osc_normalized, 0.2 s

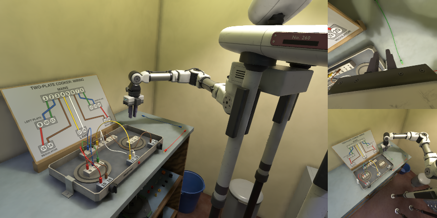R 696 289 106, 2 4 -100, 26 -97 -3, 20. Base. Camera -227 710 539, 77 -53 -35, -54 -84 9

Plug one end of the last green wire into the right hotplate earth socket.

[0.233, 0.021, -0.033, 0.129, -0.165, 0.260, 0.58, 0.000, 0.000, 0.000]
